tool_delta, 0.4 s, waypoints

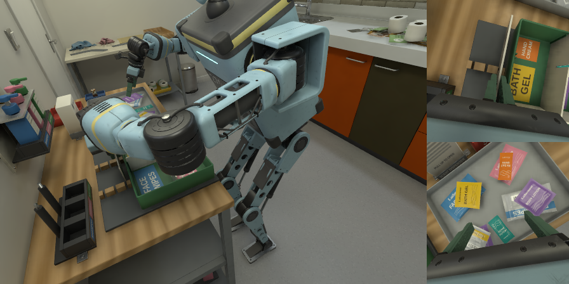R -440 418 1059, -42 91 -4, -8 1 100, 110. L -378 465 607, -20 91 37, 88 0 47, 8. Base. Camera 1352, -5 59 81, 100 9 0

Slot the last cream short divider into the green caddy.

R500500500 L497502505500500500492 B500500500
